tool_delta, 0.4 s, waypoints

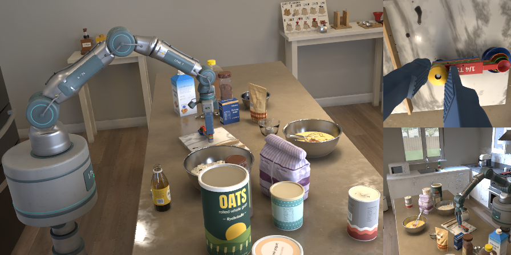R 4 787 1838, 0 100 0, 4 0 100, 25. Base. Camera 853, -4 39 92, 100 10 0

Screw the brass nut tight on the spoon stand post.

R490495500499499604491 B500500500
